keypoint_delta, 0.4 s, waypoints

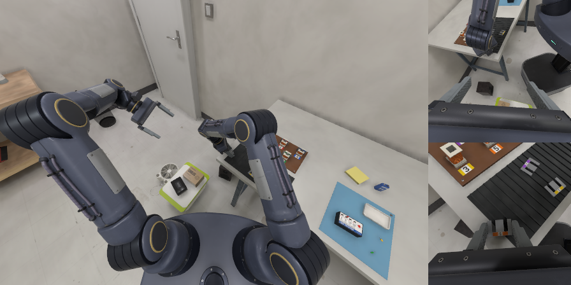R 94 670 457, 57 82 -3, 12 -12 -99, 47. L -222 456 456, 73 67 -13, -39 25 -88, 110. Camera 689, 0 79 62, 100 0 0

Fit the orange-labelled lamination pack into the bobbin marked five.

R510468502493505486488507506 L500500500500500500500500500
